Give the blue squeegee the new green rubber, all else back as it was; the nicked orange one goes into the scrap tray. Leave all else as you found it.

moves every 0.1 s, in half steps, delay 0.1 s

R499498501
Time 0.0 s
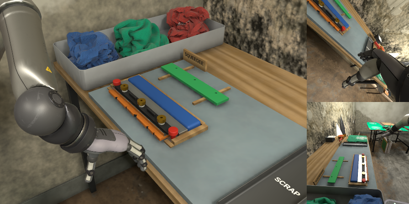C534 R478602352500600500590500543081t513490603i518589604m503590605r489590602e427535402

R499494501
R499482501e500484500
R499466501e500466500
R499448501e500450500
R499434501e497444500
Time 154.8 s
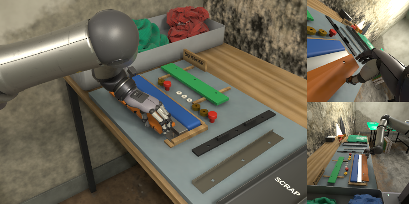C534 R500624412530595494578472444058t508502604i518571606m503574605r490575602e482544371

R502496510490494499500t514503500
R502494516479486499500t514504500
R505494521472476501500t514504500
R505494527473466502500
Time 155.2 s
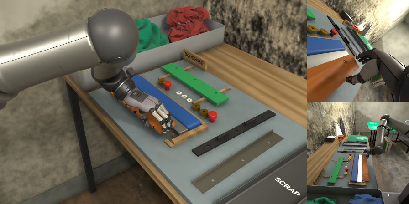C534 R500624412530595490580469448058t511503604i518574605m503574605r490575602e482543373

R504496531479460502500
R499496533486456500500t514504501
R497498535490454499500
R494498538496452499500t515504501e496488496
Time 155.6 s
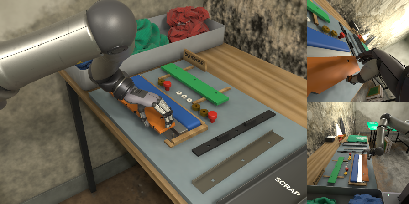C534 R500624415532593484589465470058t511504604i518574605m503574605r490575602e481541376

R492500540499450501500e497490489
R491500541500452503500t514505500
R488500544500452506500t513507500
R487500546500452506500
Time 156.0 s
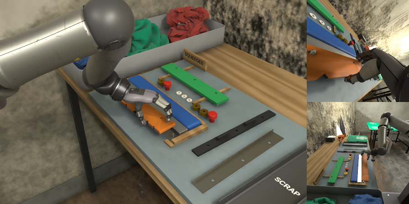C534 R499624420534593490594465497060t513501605i518574605m503574605r490575602e480539375

R485500547499452507500t512509500
R485502547499452507500t511510500
R485502544497452509500t510511499
R485502544497452511500t508512499
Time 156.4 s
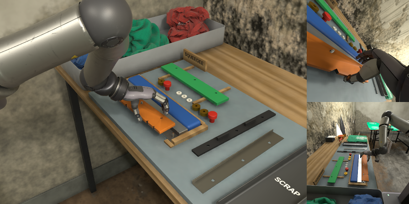C534 R496625427532595498592469523061t516500605i518574605m503574605r490575602e479537373

R487502543495454514500
R488504541492458520500t506513500
R495504531489468523500
R502504521489478523500t501508501i500496500m500496500r500496500
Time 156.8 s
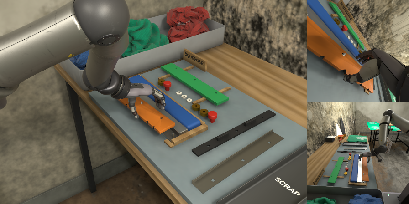C534 R493626433524597502585478547060t517501604i518574605m503574605r490575602e478534371

R505500513492488517500t498514500i499495500m500497499r500494500
R504498510t498529497i499487499m500493499
Rt501543491i499481497m500491498
Rt502546488i500481496m500490498
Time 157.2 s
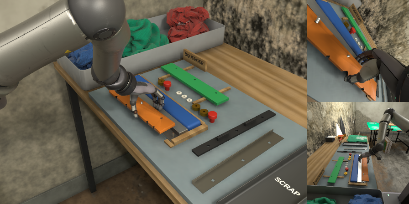C534 R492627434513599498582490556054t514502604i517568605m503570605r490570602e477532370

Rt499504500i501507500m500503501r500501500
Rt500508500i500498500m500500501r500496500
Rt501525497i500488498m500495500r500491500
Rt503543490i499478495m501489498
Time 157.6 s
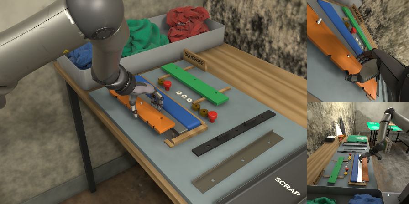C534 R492627434513599498582491556051t513503604i518566605m503567605r490569602e477532370

Rt504549486i499478494m501489497
Rr500493498
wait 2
Rm500492498
hold
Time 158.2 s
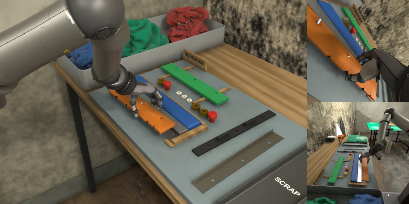C534 R492627434513599498582491557045t513504605i516561605m504562604r490562602e477532370

hold
R503496503502502507500
R499494499505502515500
R500492497510502521500
R500490497513502521500
R500486497515502517500t503546486i501477493r500494499
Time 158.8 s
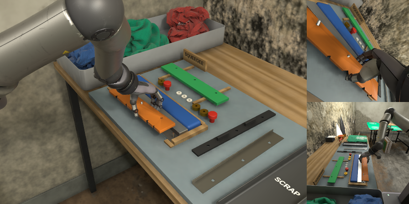C534 R492627434506600500582495556045t513505605i516562605m503563605r489563602e477531367

R499482499513502512500
R500478500
R499476501
R499472501
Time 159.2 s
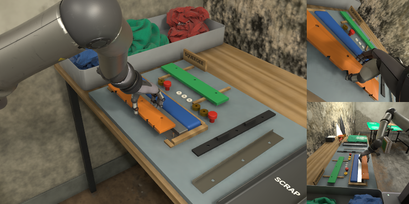C534 R492625434498600507583498556045t513505605i518563605m504563605r489563602e476532361

R497466503
R496466502501500501500
R497470500
hold
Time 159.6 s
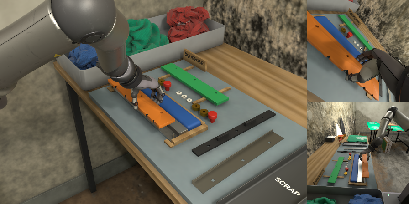C534 R491620434497600508583498555045t513505605i519563605m504563605r489563602e474528360

hold
R499494501
hold
hold
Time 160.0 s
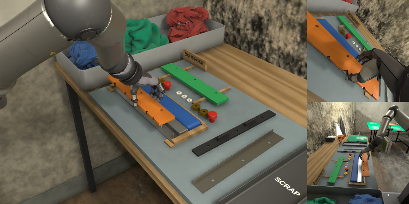C534 R492618434497600508583498555045t513505605i519563605m504563605r489563602e473527359

hold
R510494490500506500500
R522492477500516500500
R541490457500528500500
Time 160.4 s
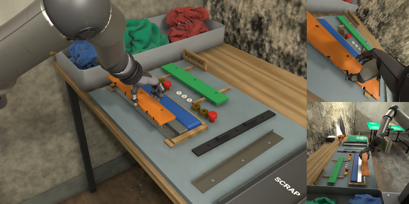C534 R492617433497600508584498554045t513505605i519563605m504563605r489563602e473527358

R558492439500538500500
R573496423500546500500
R583498413500552500500
R588498407499558499500
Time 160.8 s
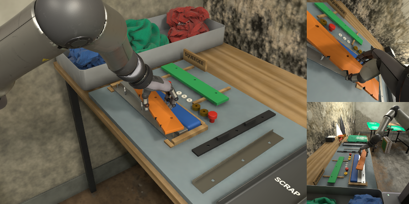C534 R502617423499600509594498535045t513505605i519563605m504563605r489563602e471527353

R590498406499560499500
R591496407499560499500
R591496407500558500500
R593496406499558499500t504546486i498476492m500490497r501493499
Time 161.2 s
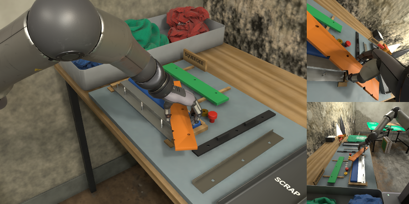C534 R518617408502600508600498503045t513505605i519563605m504563605r489563602e470529347

R591496405499558499500
R591498405499560499500
R591498405499560499500
R591498405499560499500
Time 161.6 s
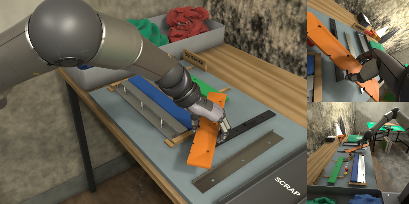C534 R533617392504600507595498470045t514505605i516563605m503563605r490563602e471531346

R591496407500558497500
R591496407501558499500e525532521
R591496407501558499500e526538525
R589496410500556500500e530546532
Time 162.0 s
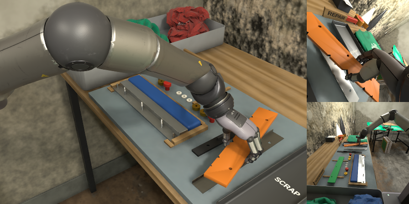C534 R549617377507600505580498440045t514505605i516563605m503563605r490562602e474534349

R582500418499552499500e533552540
R564514434499542499500
R544530454500530497500t501545486
R523534473
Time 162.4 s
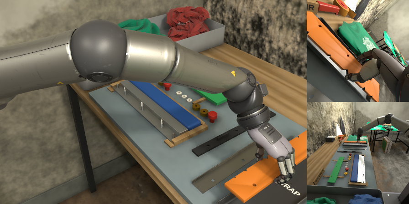C534 R562618364507600503560498420045t515505605i516563605m503563605r490562602e479542355

R511530488500508497500
hold
hold
R497500500
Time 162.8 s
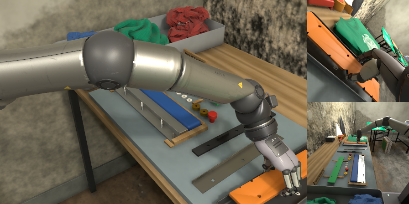C534 R564623361508600502556498417045t514505605i516563605m503563605r490562602e481548358

hold
Rt500545486
hold
hold
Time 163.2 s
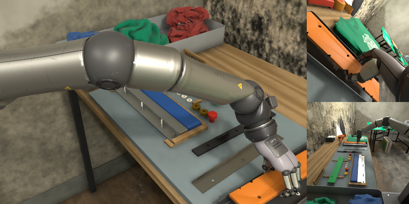C534 R564624361508600502556497417045t514505605i516563605m503563605r490563602e481548358

hold
hold
R497494500
hold
hold
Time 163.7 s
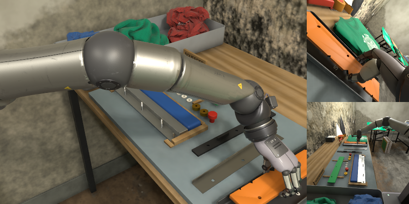C534 R564624361508600502556497417045t513505604i516563605m503563605r490563602e481548358

hold
R497504503
R497514503
R497528503
R497536503
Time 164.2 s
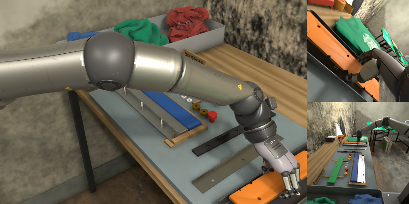C534 R564625362508600502556497417045t513505604i516563605m503563605r490563602e482548358

R497534503
R499524501t499535492i501481495m500492498r500495499
Rt499512500i501493499m500497500r500498500
R497500500t500499500i500501500m500501500r500501500
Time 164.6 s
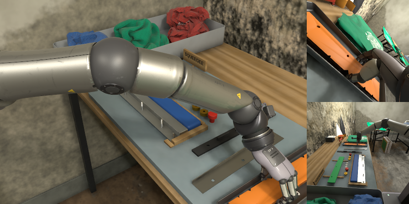C534 R564630362508600502556497417045t512505604i517563605m503563605r490563602e483551360

Rt501498500i499502500m500502500r500502500
R496498502t501497500i499503500m500504500r500503500
Rt500496499i499504500m500504500r500504500
R496496502t500494499i500510500m500510500r500510500
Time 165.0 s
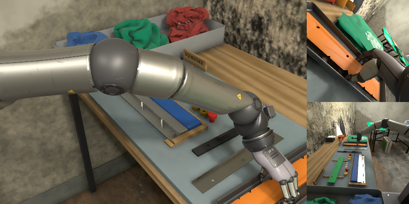C534 R564630361508600503556498417050t513503605i516566606m503566605r490566603e483552360

R496492502t500497499i501508500m500508500
R496490502t499498500m501507500r500506500
Rt499499500m501506500
Ri501500500m501506500
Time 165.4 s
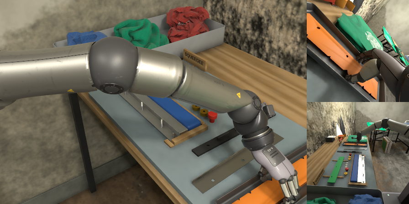C534 R564630362508600503556498417057t513504604i517574606m503571605r489575603e482551360

Rm500506500
Rt500499500m500506500
Rm500506500
Rt500499500
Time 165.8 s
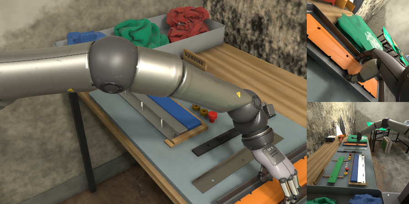C534 R564629362508600503556497417057t512505605i518574606m504574605r489575603e482551360

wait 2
Rt500497499
hold
R499490501m499504500
R500482500497502500500
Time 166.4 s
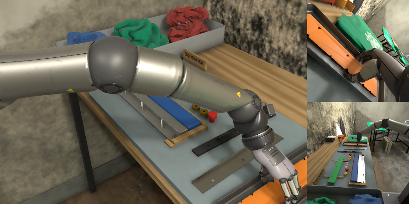C534 R564629362508600503556497417056t512506604i518574606m504575605r489575603e482551360

R500470500t501495500m499503500
R499460501t501494500i500504500m500503500r500504499
R495454509500498500500i500505500r500505499e494480486
R491452519500492500500t500497500
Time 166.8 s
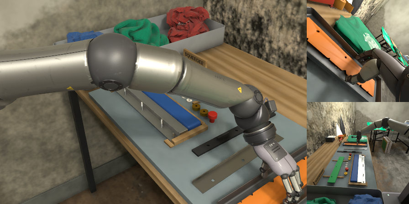C534 R564626362508600501555497417063t513502604i518575606m503579605r489576603e482549360

R484462546500480500500
R476476577499470501500
R468488608499458501500
R462494627499452501500
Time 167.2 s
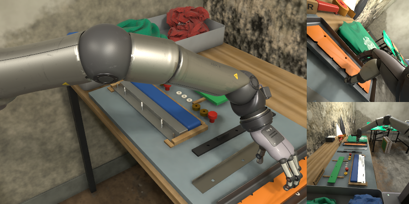C534 R562620367508600502562497422068t513499604i518579606m503580605r489580602e480544358

R459496635499446501500e496474527
R458498640497446503500e498482531
R456498641497444503500
R456500641496444502500
